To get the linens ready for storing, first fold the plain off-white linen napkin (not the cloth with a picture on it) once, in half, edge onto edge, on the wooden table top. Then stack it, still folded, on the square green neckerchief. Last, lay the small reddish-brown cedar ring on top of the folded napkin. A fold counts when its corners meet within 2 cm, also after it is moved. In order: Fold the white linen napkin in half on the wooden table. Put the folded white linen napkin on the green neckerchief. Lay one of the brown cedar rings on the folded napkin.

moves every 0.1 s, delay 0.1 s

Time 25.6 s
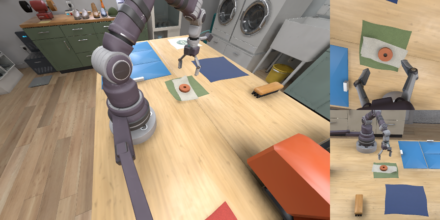C550 R526567365500600500575500434077e494501336

R500492500
hold
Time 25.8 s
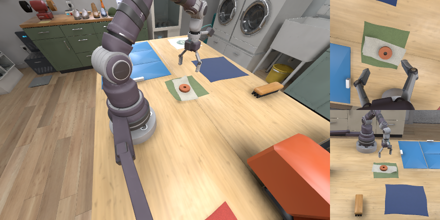C550 R526563365500600500575500434077e493499335

hold
hold
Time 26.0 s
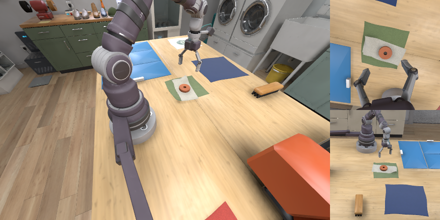C550 R526563365500600500575500434077e493499335

hold
hold
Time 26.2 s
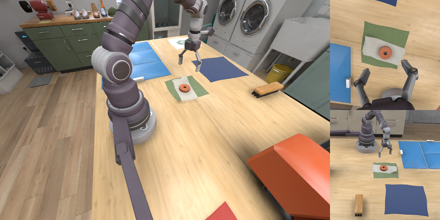C550 R526563365500600500575500434077e493499335

hold
hold
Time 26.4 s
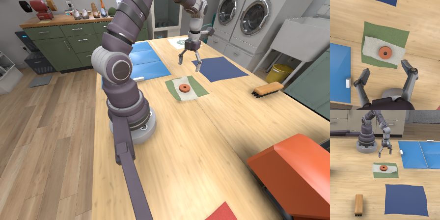C550 R526563365500600500575500434077e493499335

hold
hold
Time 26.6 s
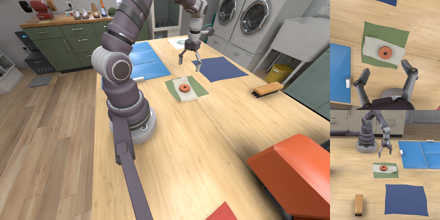C550 R526563365500600500575500434077e493499335

done
